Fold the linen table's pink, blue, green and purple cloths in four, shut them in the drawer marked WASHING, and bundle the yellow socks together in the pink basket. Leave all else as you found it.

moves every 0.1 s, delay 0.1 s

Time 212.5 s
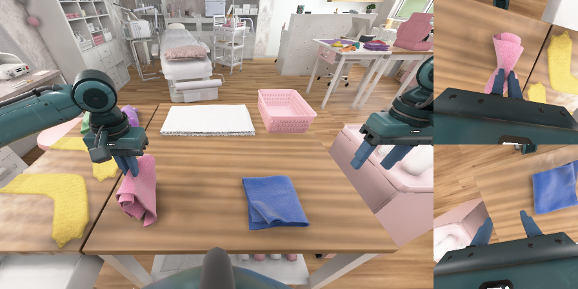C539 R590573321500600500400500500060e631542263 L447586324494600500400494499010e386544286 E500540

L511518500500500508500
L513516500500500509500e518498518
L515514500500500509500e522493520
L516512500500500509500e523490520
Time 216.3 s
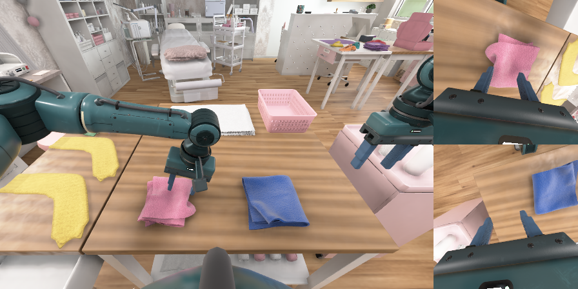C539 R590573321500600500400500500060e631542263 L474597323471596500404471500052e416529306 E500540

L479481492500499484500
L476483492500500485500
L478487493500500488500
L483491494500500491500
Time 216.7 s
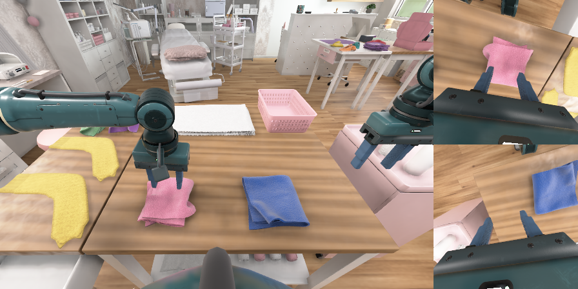C539 R590572321500600500400500500060e631542263 L465589319494600501400494500052e396529294 E500540

L491496497
L497499499
hold
hold
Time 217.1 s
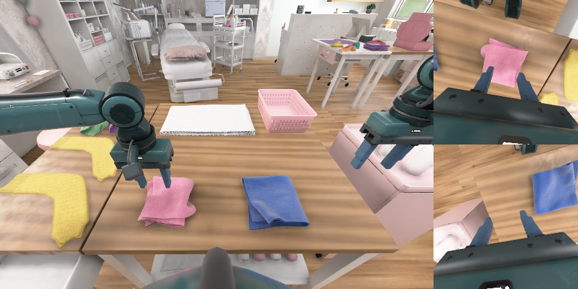C539 R590572321500600500400500500060e631542263 L462587318500600501400500500052e392529291 E500540

L497506504499500500500
L495513509
L493521513
L492526514
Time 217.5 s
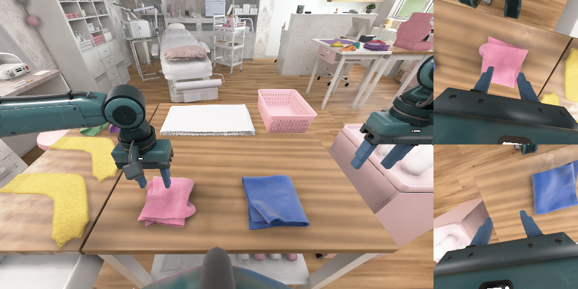C539 R590572321500600500400500500060e631542263 L461591320500600500400500500052e392532291 E500540

L493530512
L495531510500499500500e501512502
L497532507e503510503
L498532504
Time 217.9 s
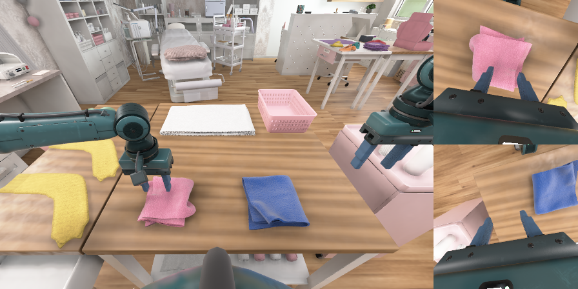C539 R589573321500600500400500500060e631542263 L458604325500600499400500499052e392538292 E500540

L499525501
L500517500
L500509500
hold
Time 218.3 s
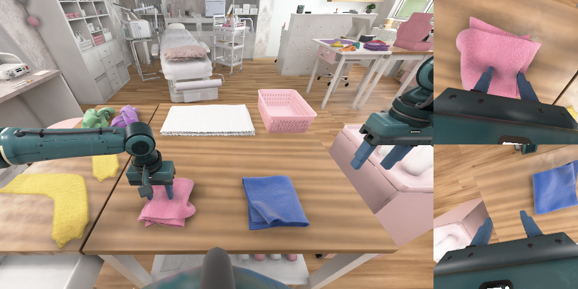C539 R590573321500600500400500500060e631542263 L457614326500600499400500499052e393541292 E500540

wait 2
L500502500
hold
L500503500
hold
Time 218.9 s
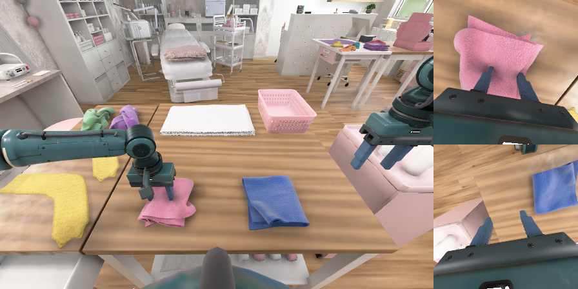C539 R590573321500600500400500500060e631542263 L457614326500600499400500499052e393541292 E500540

L500503500
hold
L499503500
hold
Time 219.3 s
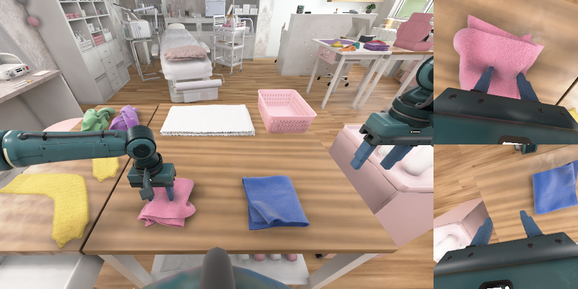C539 R589573321500600500400500500060e631542263 L457615326500600499400500499051e393542292 E500540

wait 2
L500503500500500500490
L500503500500500500490
L500503500500500500490
L499503500500500500490
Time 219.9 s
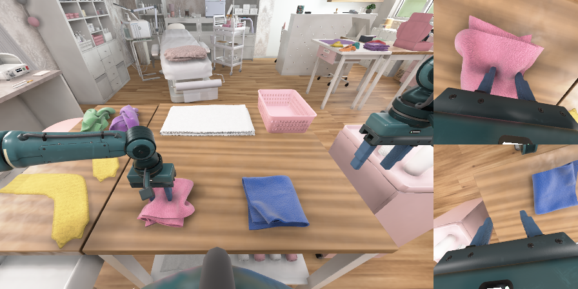C539 R590573321500600500400500500060e631542263 L457615326500600500400500499042e393542292 E500540

L499503500500500500490
L499504500500500500490
L500504500500500500490
L500503500499500500490
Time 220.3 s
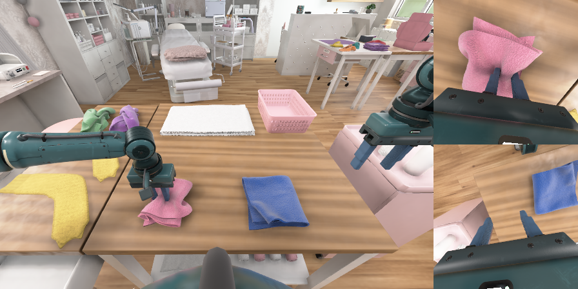C539 R589573321500600500400500500060e631542263 L457615326500600500400500499025e392542292 E500540

L499503500499500500490
L499504500500500501490
L499504499500500501490
L500504499500500500491
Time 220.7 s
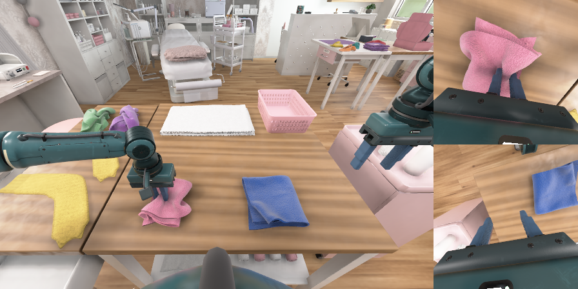C539 R589573321500600500400500500060e631542263 L457615326500600500400500499017e393542292 E500540

L499504499499500500492
L499504499499500500492
hold
hold
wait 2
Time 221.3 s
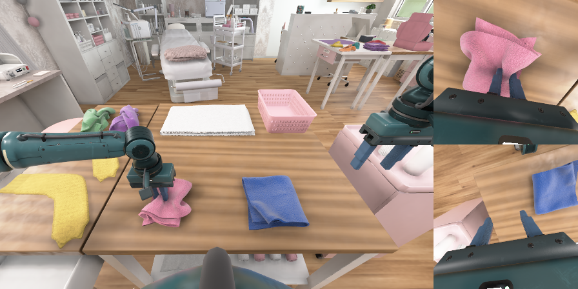C539 R589573321500600500400500500060e631542263 L457615326501600500400501499016e392542292 E500540

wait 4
L501499499500501501500
L502493499
L503486500
L504481500
L503478500500501501500
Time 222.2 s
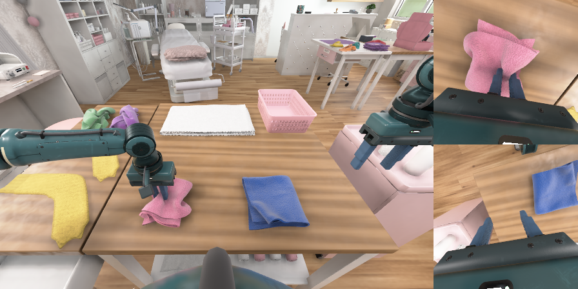C539 R590573321500600500400500500060e631542263 L458611326500600500400500499016e393540292 E500540

L501477500
L498478499
L494479499
L492480498
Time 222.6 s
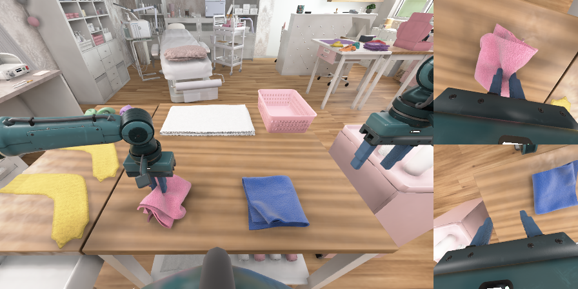C539 R590573321500600500400500500060e631542263 L458601325499600500400499500016e392536291 E500540

L490480497
L488481497
L486483497
L485484497
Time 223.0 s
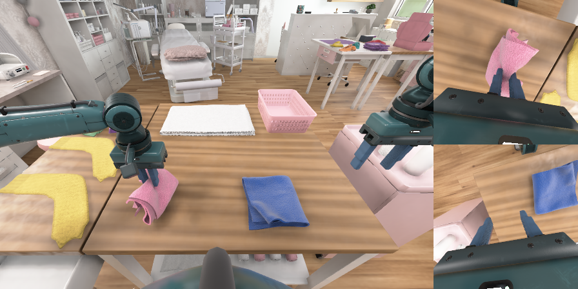C539 R589573321500600500400500500060e631542263 L454593324499600500400499500016e388533287 E500540

L485486497
L487489497e491493489
L491493498
L495497499
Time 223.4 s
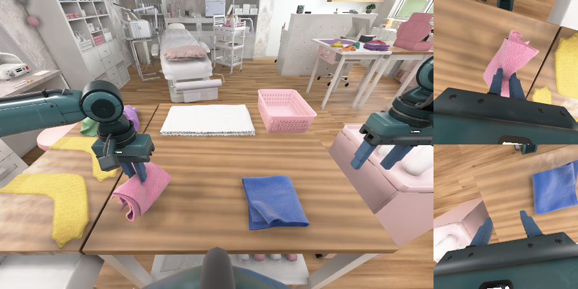C539 R590572321500600500400500500060e631542263 L448587323500600500400500500016e384530283 E500540

hold
L500500500
hold
hold
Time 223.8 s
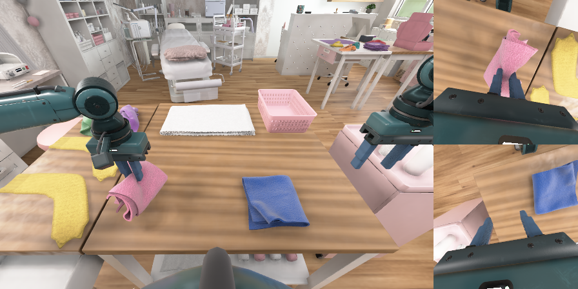C539 R590572321500600500400500500060e631542263 L447587323499600499400499500016e384530283 E500540

hold
hold
hold
hold
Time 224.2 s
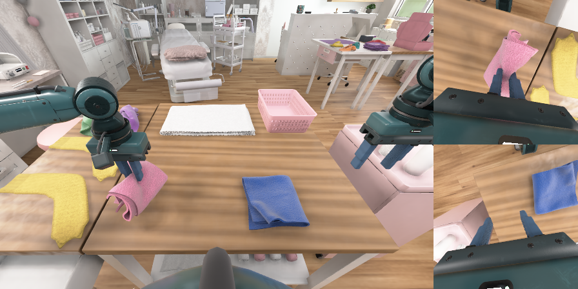C539 R590572321500600500400500500060e631542263 L447587323499600499400499500016e384530283 E500540

hold
hold
hold
hold
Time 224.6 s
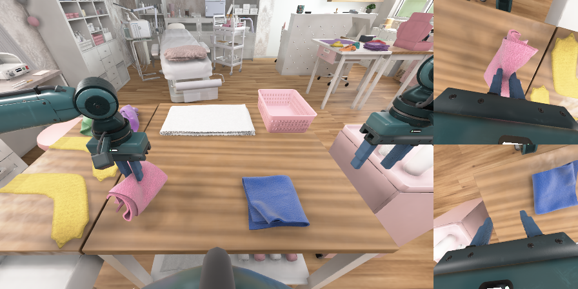C539 R590572321500600500400500500060e631542263 L447587323499600499400499500016e384530283 E500540

hold
hold
hold
L492499499
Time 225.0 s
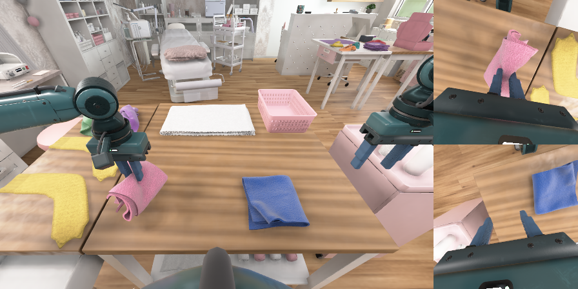C539 R590572321500600500400500500060e631542263 L447587323499600499400499500016e384530283 E500540

L483499497
L474499494
L469499492
L467498491
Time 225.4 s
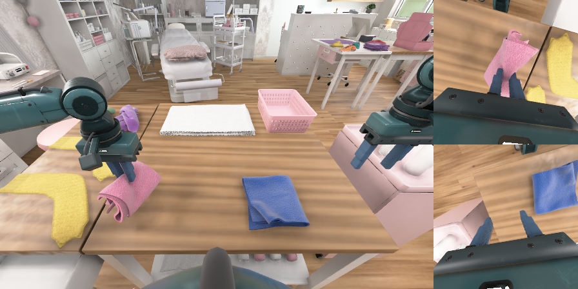C539 R590572321500600500400500500060e631542263 L439587321500600499400500500016e378532274 E500540

L467498490
L467499489501500501500
L467500488
L468500487
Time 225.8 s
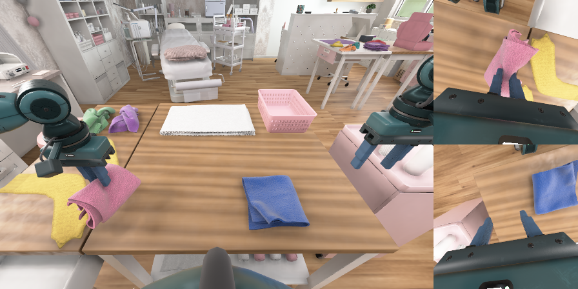C539 R590572321500600500400500500060e631542263 L425586316499600500400499500016e371534261 E500540

L469499487
L469499486500500500500
L469500485
L469501484
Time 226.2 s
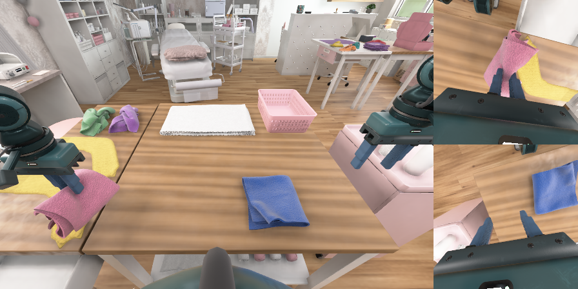C539 R590572321500600500400500500060e631542263 L412586310500600500400500500016e368536247 E500540

L469500483
L470500482
L471501481
L472501481
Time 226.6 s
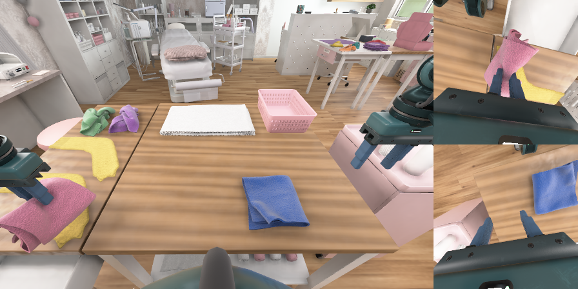C539 R590572321500600500400500500060e631542263 L399586302500600500400500500016e367539233 E500540

L472501480e503509467
L474501478
L476501475
L480501472500500501500
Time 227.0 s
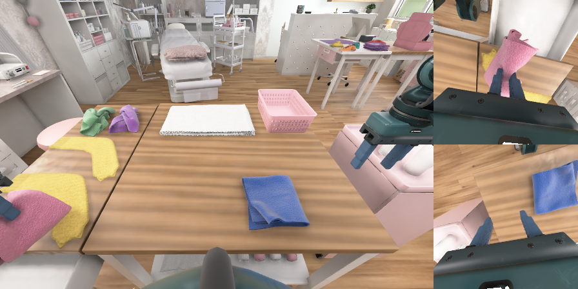C539 R590572321500600500400500500060e631542263 L387587293500600500400500500016e368542219 E500540

L484502471
L488505469
L491508468e513508465
L493510468e516511464
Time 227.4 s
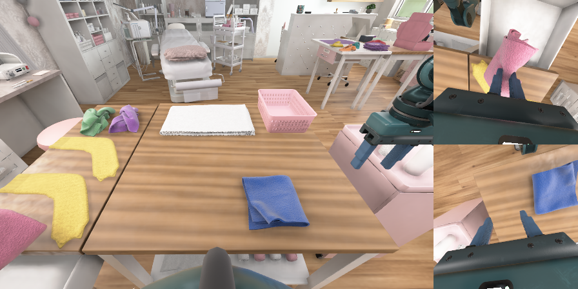C539 R590572321500600500400500500060e631542263 L381588280500600500400500500016e373545204 E500540

L494512468
L495515469
L495517470
L496520474
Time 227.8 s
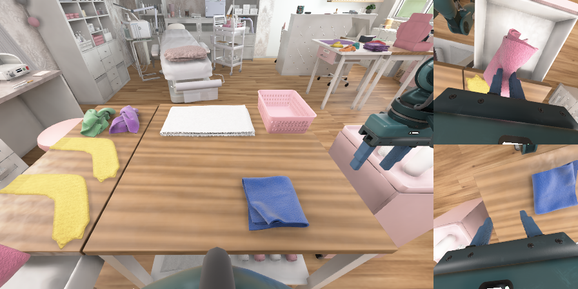C539 R589573321500600500400500500060e631542263 L379595266500600500400500500016e382548190 E500540

L497524479e517506477
L500529488
L503532496
L505533499e501502498
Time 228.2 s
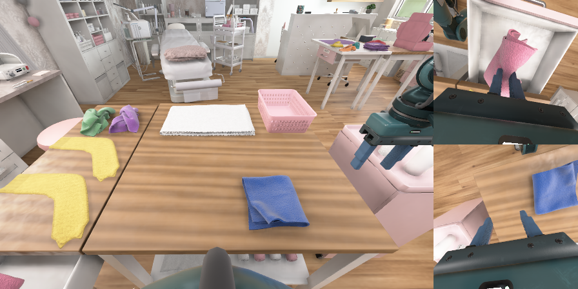C539 R590572321500600500400500500060e631542263 L379606259500600500400500500016e386549184 E500540

L507533500e500505500
L507533501e498505503
L507533501e497504504
L506533500e495500506
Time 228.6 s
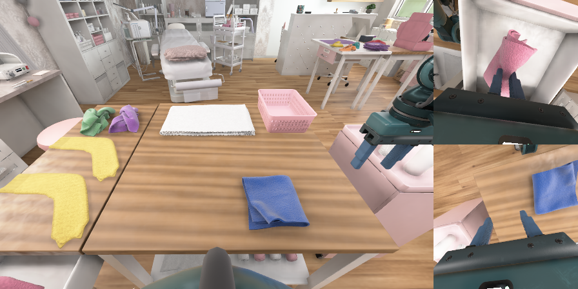C539 R590572321500600500400500500060e631542263 L381620259500600500400500500016e385551185 E500540

L503533500e490493512
L495532500e490495512
L487529501
L478523501
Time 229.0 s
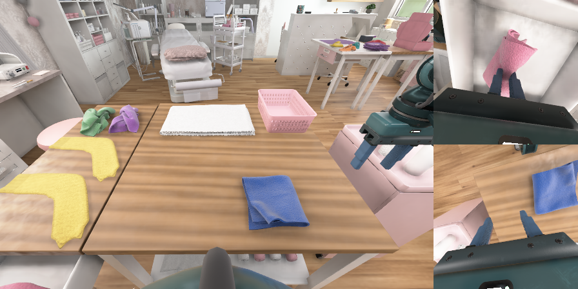C539 R589573321500600500400500500060e631542263 L381634259500600500400500500016e381550190 E500540

L472516500
L469511500e497503505
L468509501501499501500e497504506
L471514501e495505510
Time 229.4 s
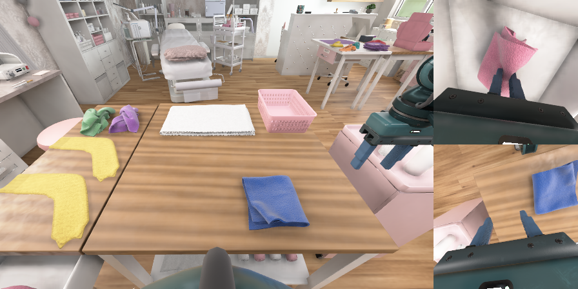C539 R590573321500600500400500500060e631542263 L369641259500600500400500500016e380551193 E500540

L477520501e494506512
L486521500e495506511
L493516500e497505508
L497508500
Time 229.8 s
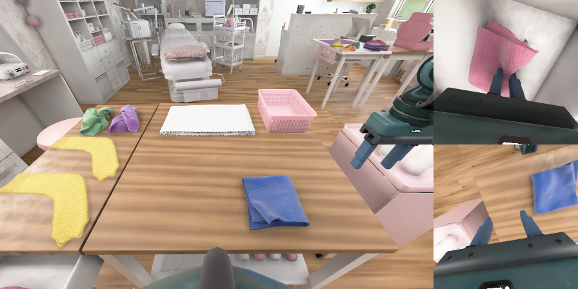C539 R590572321500600500400500500060e631542263 L361649259500600500400500499016e377553198 E500540

L499503500
hold
hold
hold
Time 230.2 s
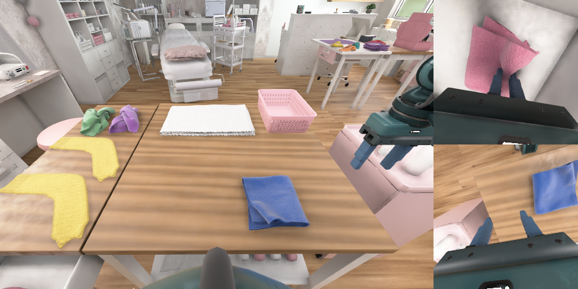C539 R590573321500600500400500500060e631542263 L360651259499600500400499500016e377554198 E500540

L500501500
L500502500
L500503500
L500503500
L500502500
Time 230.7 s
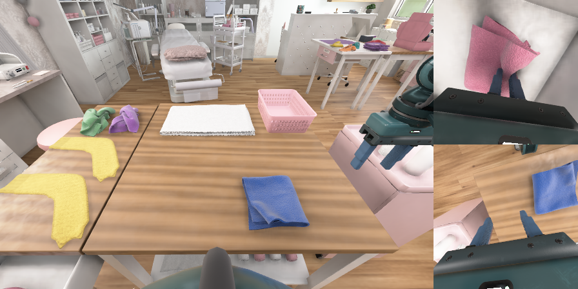C539 R590573321500600500400500500060e631542263 L360652259499600500400499500016e377554199 E500540

L500502500
L500502500
L500502500
L500502500
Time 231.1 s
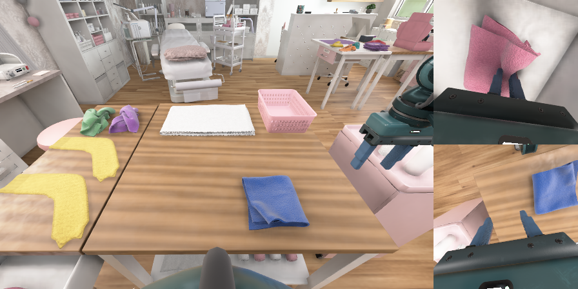C539 R590573321500600500400500500060e631542263 L360652259499600500400499500016e377554199 E500540

L500502500
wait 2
L498501500500500499540
L495502500500500499540
L493501500500500499538
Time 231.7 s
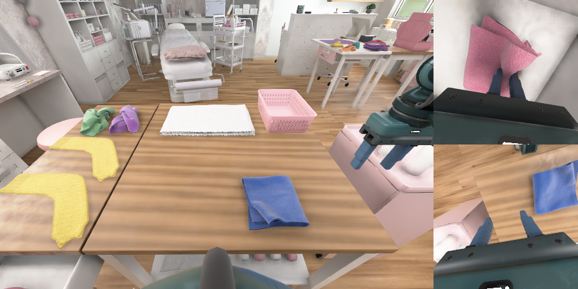C539 R589573321500600500400500500060e631542263 L360652259500600500400500500028e377554200 E500540

L493501500
L493500500
L494500500
L495500500
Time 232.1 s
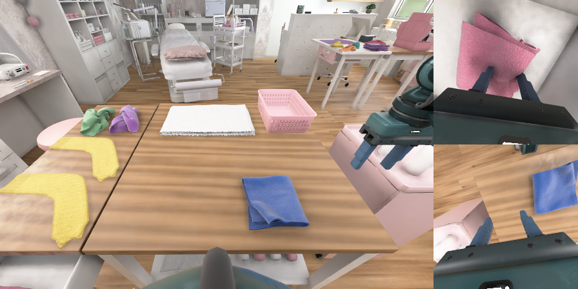C539 R590573321500600500400500500060e631542263 L357653259501600500400501500062e376554200 E500540

hold
hold
hold
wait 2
L500492500
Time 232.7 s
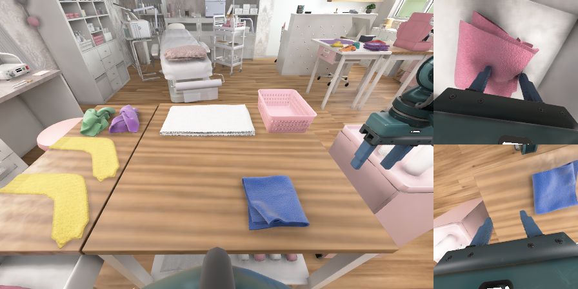C539 R590573321500600500400500500060e631542263 L356653259501600500400501500062e376554201 E500540

L500482500
L500473500499499501500
L501466500e506493486
L504464500
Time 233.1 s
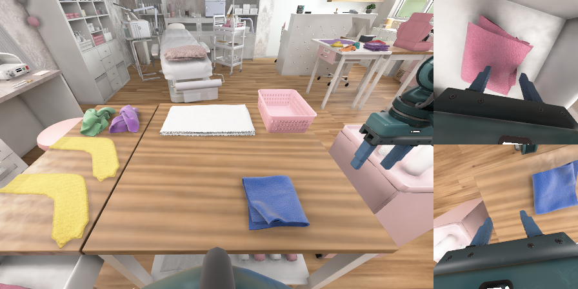C539 R590573321500600500400500500060e631542263 L356642259500600500400500499062e378551196 E500540

L508464499
L513467499
L518469499e508494486
L522471499500501500500e509497486
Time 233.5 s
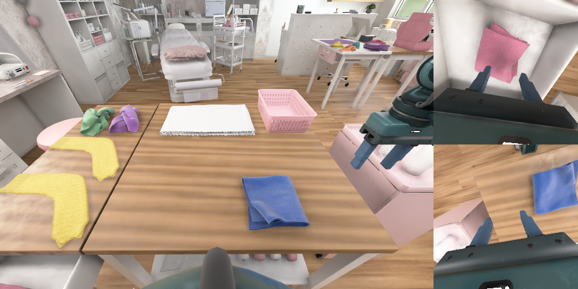C539 R590572321500600500400500500060e631542263 L361627259500600500400500498062e381547190 E500540

L524473499
L520480499
L514487500
L508494500
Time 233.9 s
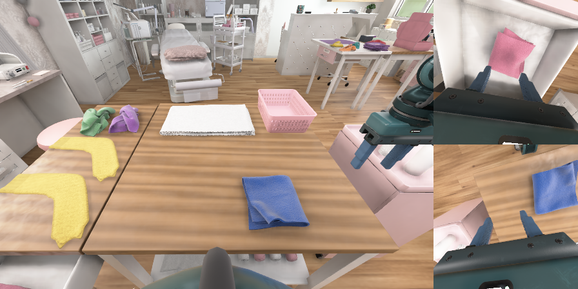C539 R589572321500600500400500500060e631542263 L369618258499600500400499499062e384545187 E500540

hold
L500500500
hold
L499501500500500500483
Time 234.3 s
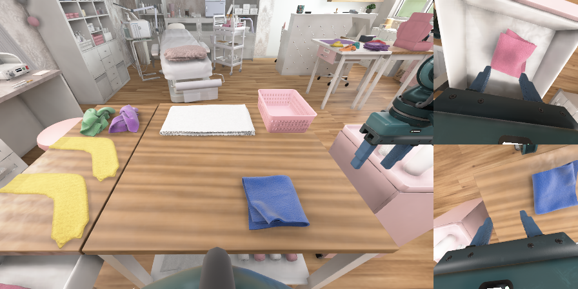C539 R590572321500600500400500500060e631542263 L370618258500600500400500499062e384545186 E500540

L497507501
L494514503
L491522504e494505509
L490528504e493508512
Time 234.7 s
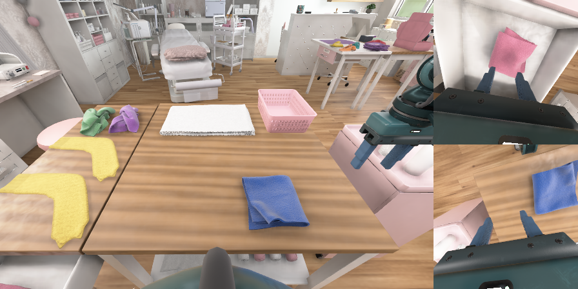C539 R590572321500600500400500500060e631542263 L368623259500600500400500499045e382546189 E500540

L490531504e492507514
L491532504e492506514
L494532503e493507513
L495532501e494507512
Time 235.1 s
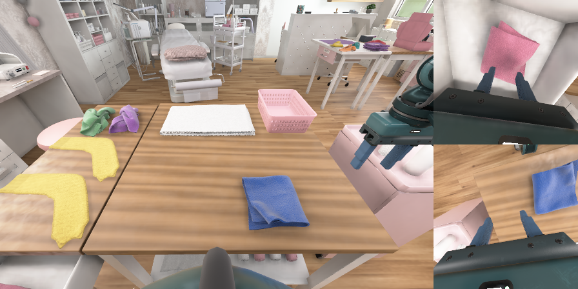C539 R590572321500600500400500500060e631542263 L364637261500600499400500499045e379549195 E500540

L497532500e494507513
L498531500e494507514
L499525500e496506510
L499517500
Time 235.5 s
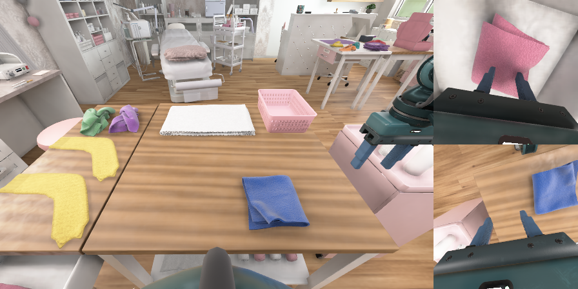C539 R590572321500600500400500500060e631542263 L363650261500600499400500500045e376552200 E500540

L500509500
hold
hold
hold
L500501500
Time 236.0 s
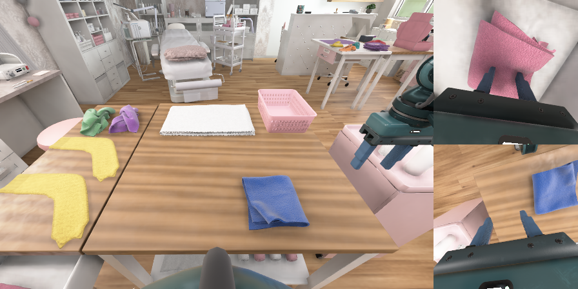C539 R589573321500600500400500500060e631542263 L363652261499600500400499500045e376553201 E500540

L500502500
hold
L500502500
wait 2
L500502500500500499500
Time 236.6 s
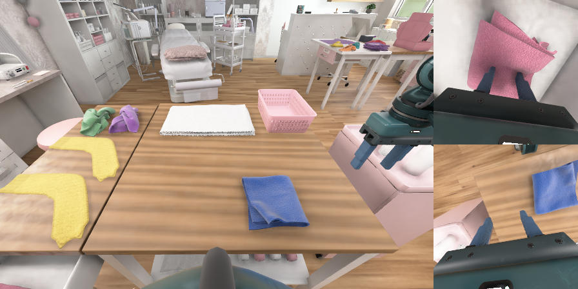C539 R590573321500600500400500500060e631542263 L363652261499600500400499500045e375553201 E500540

hold
hold
L500502500
hold
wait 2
